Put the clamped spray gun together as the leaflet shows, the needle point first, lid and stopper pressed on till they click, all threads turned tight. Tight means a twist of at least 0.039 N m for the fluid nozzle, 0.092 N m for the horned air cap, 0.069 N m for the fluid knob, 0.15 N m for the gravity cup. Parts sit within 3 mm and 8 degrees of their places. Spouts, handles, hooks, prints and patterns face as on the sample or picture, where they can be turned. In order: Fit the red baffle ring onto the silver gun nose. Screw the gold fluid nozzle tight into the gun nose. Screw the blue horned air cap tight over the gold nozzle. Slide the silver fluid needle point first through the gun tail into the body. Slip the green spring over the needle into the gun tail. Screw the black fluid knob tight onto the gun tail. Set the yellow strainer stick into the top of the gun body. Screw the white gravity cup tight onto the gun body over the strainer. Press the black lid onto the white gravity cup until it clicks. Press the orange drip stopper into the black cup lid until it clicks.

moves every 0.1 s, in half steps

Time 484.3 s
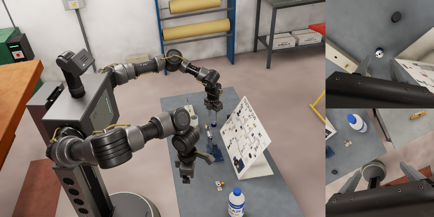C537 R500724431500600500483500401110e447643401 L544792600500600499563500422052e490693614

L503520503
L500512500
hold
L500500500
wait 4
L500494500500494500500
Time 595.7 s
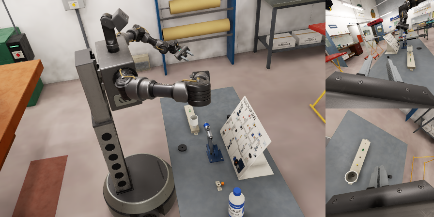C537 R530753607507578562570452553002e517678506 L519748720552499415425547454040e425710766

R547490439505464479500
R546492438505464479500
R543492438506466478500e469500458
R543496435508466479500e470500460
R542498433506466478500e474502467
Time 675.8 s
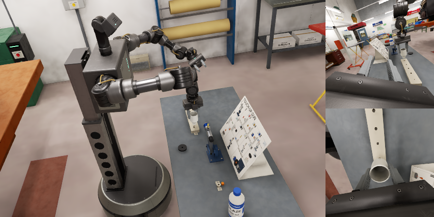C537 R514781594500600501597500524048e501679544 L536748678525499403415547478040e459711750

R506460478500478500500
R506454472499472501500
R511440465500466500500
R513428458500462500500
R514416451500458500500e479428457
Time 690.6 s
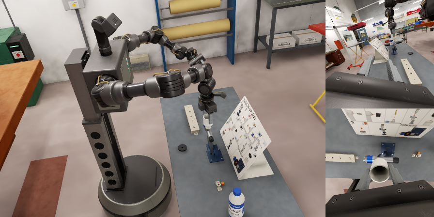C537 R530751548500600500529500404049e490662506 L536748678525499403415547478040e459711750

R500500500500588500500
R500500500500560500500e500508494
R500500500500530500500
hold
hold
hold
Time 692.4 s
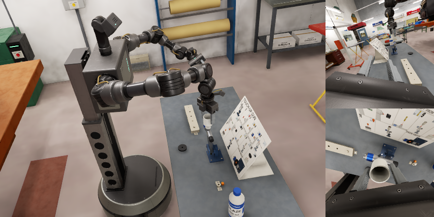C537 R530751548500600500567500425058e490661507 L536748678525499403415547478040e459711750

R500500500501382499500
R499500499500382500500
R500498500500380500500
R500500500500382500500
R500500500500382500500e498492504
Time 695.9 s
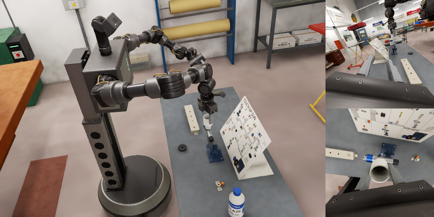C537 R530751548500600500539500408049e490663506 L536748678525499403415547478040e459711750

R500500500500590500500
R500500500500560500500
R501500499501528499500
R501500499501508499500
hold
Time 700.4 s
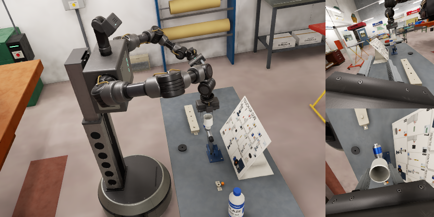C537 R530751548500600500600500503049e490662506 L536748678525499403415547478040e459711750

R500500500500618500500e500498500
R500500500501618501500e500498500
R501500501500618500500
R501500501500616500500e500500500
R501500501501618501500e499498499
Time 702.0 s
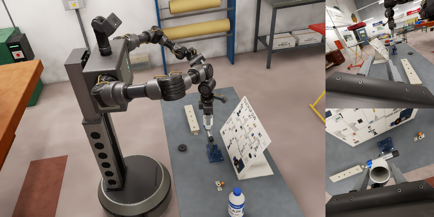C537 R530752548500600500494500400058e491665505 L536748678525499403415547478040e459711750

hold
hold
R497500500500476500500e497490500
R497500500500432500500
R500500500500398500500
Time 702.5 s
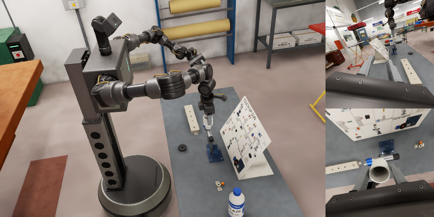C537 R530752548500600500523500403058e490664506 L536748678525499403415547478040e459710750

R500498500500384500500e496480507
R500500500500382500500
R500500500500380500500e495476510
R500498500500382500500
R500498500500382500500
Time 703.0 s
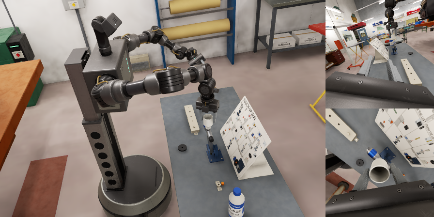C537 R530752548500600500595500468058e490659508 L536748678525499403415547478040e459711750

R500500500500384500500e495478510
R499500499500382500500e497490503
R499500499500382500500
R500500500500380500500e500504497
R500500500500382500500
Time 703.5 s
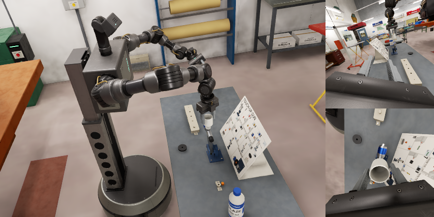C537 R530752548500600500578500563058e489656509 L536748678525499403415547478040e459711750

R500500500500384500500e500502497
R500498500501382499500
R500500500500380500500e499498499
R500500500500380500500e500504497
R500500500500380500500
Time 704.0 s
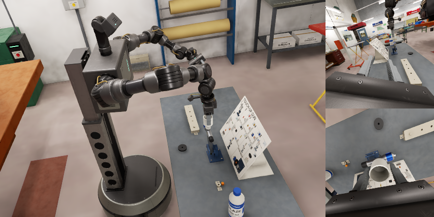C537 R530752548500600500488500599058e489656509 L536748678525499403415547478040e459711750

R501500499500392500500
R500498500500412500500e500502497
R497500500500442500485
hold
R501500499500518500500
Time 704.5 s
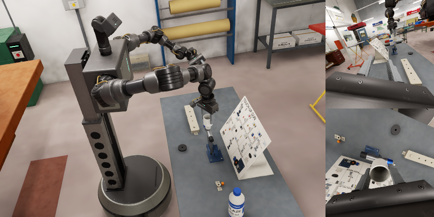C537 R530752548500600500440500580048e489657509 L536748678525499403415547478040e459710750

R500500500500568500500
R500500500500604500500
R500500500500618500500
R500500500500618500500
R500500500500620500500e502516493
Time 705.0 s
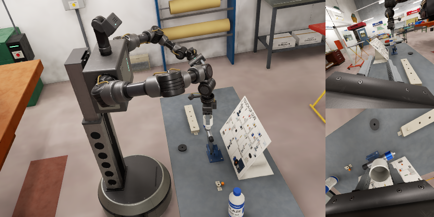C537 R530752548500600500523500597048e490661506 L536748678525499403415547478040e459710750

R500500500500622500500e500506497
R500500500500622500500e500500500
R500500500500620500500
R500500500500620500500e500496503
R501500499500618500500
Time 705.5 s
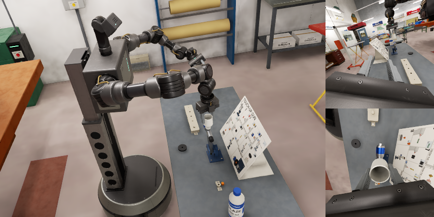C537 R530752548500600500595500531048e490663506 L536748678525499403415547478040e459711750

R500500500500620500500e500496503
R500500500500620500500e499498499
R500500500500618500500
R500500500500610500500e500500500
R500500500500590500500e499494501
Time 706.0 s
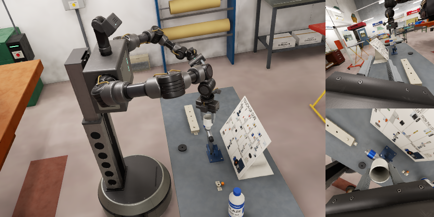C537 R530752548500600500579500439048e490663506 L536748678525499403415547478040e459711750

R500500500500572500500
R500500500500562500500
R500500500500558500500
R500498500500556500500e500500500
R500498500500556500500e498488504
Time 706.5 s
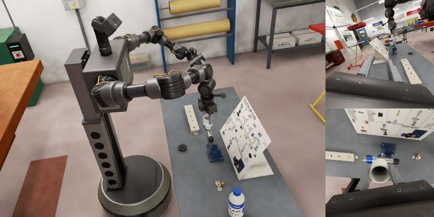C537 R530752548500600500538500408048e490664506 L536748678525499403415547478040e459711750

R500498500500556500500
R500498500500556500500e499498499
R499500499500558500500
R499500499500550500500
R500500500500528500500
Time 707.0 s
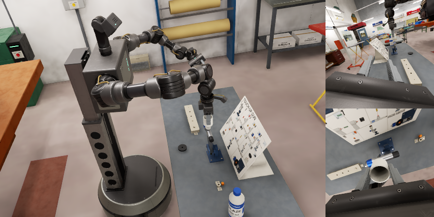C537 R530752548500600500497500400049e490663506 L536748678525499403415547478040e459711750

hold
hold
R500500500500502500510
R500500500500502500509
hold
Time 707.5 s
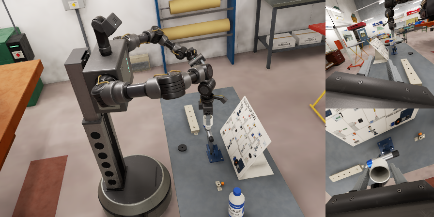C537 R530752548500600500495500400057e490664506 L536748678525499403415547478040e459711750

hold
R500498500500492500500
R500498500500454500500
R500500500500412500500e497484506
R500500500500388500500
R500500500500384500500e495476510
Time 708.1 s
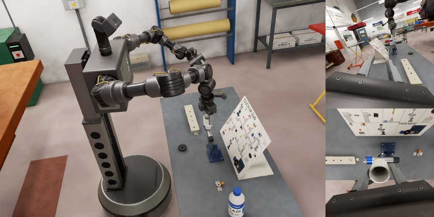C537 R530752548500600500542500409057e490661507 L536748678525499403415547478040e459711750

R500498500500400500500
R499500499500422500485
R499500499500458500500
R499500499500488500500
R500500500500520500500
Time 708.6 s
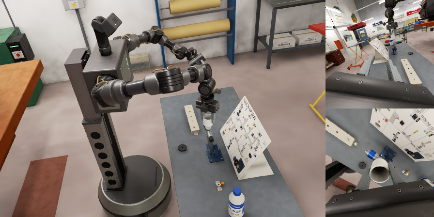C537 R530752548500600500583500444049e489658508 L536748678525499403415547478040e459711750

R500500500500542500500
R501500499500554500500
R499500499500558500500e500504497
R499500499500558500500
R499500499500554500500
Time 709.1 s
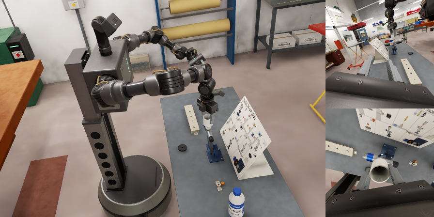C537 R530752548500600500556500417049e490660507 L536748678525499403415547478040e459711750

R500500500500538500500
R501500501500520500500
hold
hold
R500500500500502500517
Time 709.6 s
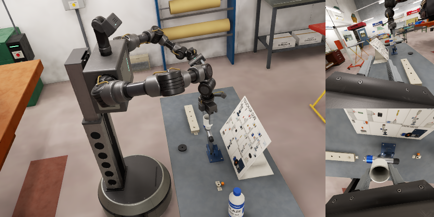C537 R530752548500600500541500409049e490661507 L536748678525499403415547478040e459711750

hold
hold
hold
R499498499
R499484499
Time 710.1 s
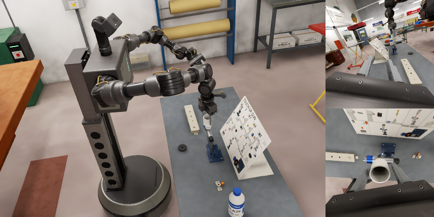C537 R530752548500600500541500409066e490661507 L536748678525499403415547478040e459711750

R500466500
R500454500
R496450498
R480464491
R462482483
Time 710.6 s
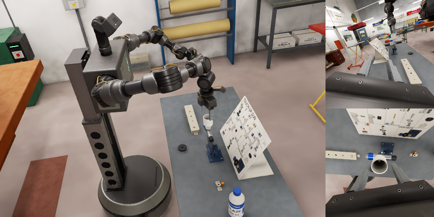C537 R529742548500600500540500409066e487655506 L536748678525499403415547477040e459711750

R444506479e477496455
R436524478500500500506e477506453
R434548488500498500500e487522460
R436566500e498536472
R443584512501496501500e512548486
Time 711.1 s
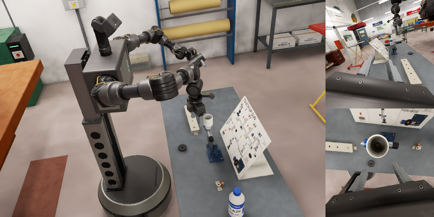C537 R514750544500600500541499409072e483659496 L536748678525499403415547478040e459711750

R446594521501496501500
R447600525
R450600528500498500500
R451600530500498500500
R452600528500496500500e526572528
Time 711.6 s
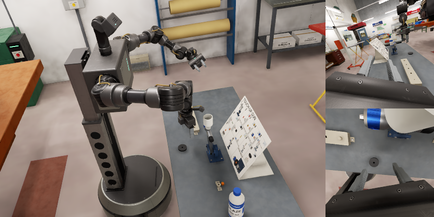C537 R501774550500600500544500410072e490675498 L536748678525499403415547478040e459710750

R454596524e522570526
R458588520e518566525
R470574515
R480562508
R491546503
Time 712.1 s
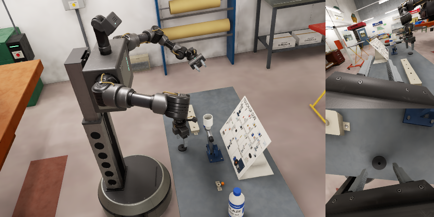C537 R492795555500600500545500411072e494691504 L536748678525499403415547478040e460710750

R497530500
R500514500
hold
hold
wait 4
R500502500
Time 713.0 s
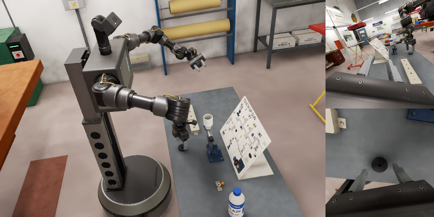C537 R492799555500600500545500411072e494695505 L536748678525499403415547478040e460710750

R500506500
R500516500
R500524500
R500528500
R500526500
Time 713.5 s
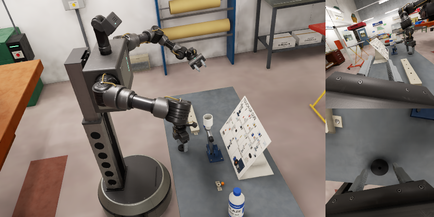C537 R492804555500600500545500411072e494698505 L536748678525499403415547478040e460710750

R500522500
R499514501
hold
R500500500
hold
R500500500501500499470
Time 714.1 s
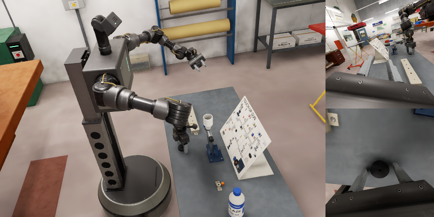C537 R492806555500600500545500411072e493701505 L536748678525499403415547478040e460710750

R500500500
hold
hold
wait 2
R500498500
R500494500
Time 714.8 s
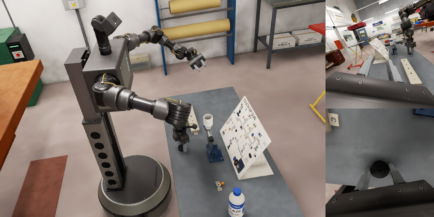C537 R492806555500600500545500411051e493701505 L536748678525499403415547478040e460710750

R500486500
R500478500
R499476499
R499480499
R499490499
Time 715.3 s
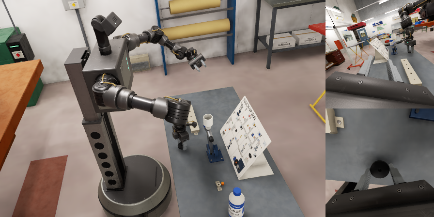C537 R492801555501600500545500411051e493697504 L536748678525499403415547478040e460710750

R500496500
hold
hold
R500482500
R503464500
R509440497e500448497
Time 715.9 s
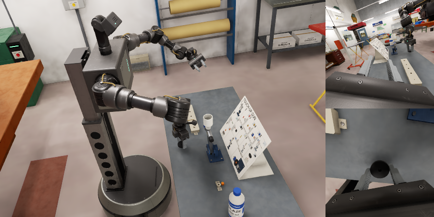C537 R493798555500600501545500411051e493695504 L536748678525499403415547478040e460710750

R514426498e499434496
R524406496e495422494
R530396497e489416488
R533388494e485412492
R534386495e480412491
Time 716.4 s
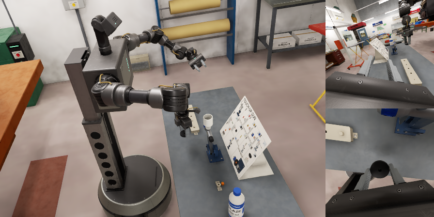C537 R499775554501600501545500411051e491675501 L536748678525499403415547478040e460710750

R536386494e476416489
R537386495e475420494
R543388493e475424499
R550394492
R561408489
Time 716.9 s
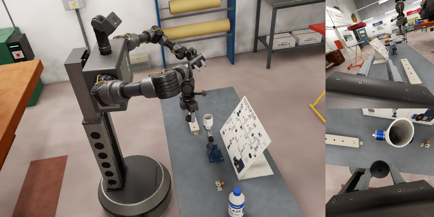C537 R508747552500600501545500411051e485656500 L536748678525499403415547478040e460710750

R573424487e488448522
R580450483e493454534
R583470483e503470538
R568494485
R551508487
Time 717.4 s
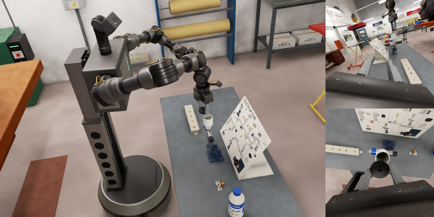C537 R527735549500600501545501411051e485648507 L536748678525499403415547477040e460710750

R527520494
R510522496
R500516500
hold
hold
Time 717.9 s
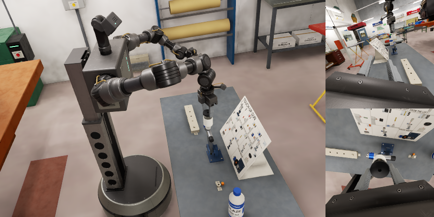C537 R530739548500600500545500411051e487651508 L536748678525499403415547478040e460710750

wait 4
R500502500
R499506499
R499510499
R497512500
R499512501499500501500
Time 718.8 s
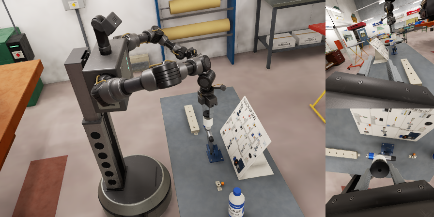C537 R530741548500600500545500411051e487652507 L536748678525499403415547478040e460710750

R499512501
R500512500
R500512500
R500510500
R500510500
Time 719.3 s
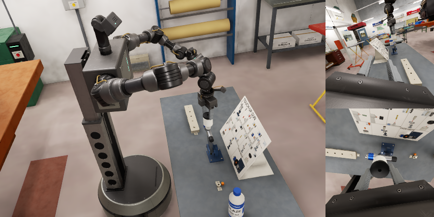C537 R530744548500600500545500411051e488653508 L536748678525499403415547478040e460710750

R500512500
R499512499
R499512499
R499516499
R499518499
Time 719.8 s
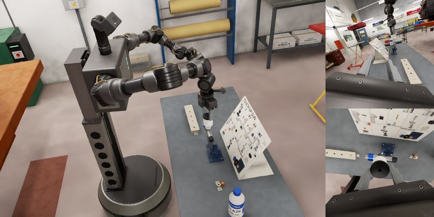C537 R530745548500600500545500411051e488654508 L536748678525499403415548478040e460710750

hold
hold
R499510499
R499502499501500501517
R499500499
hold
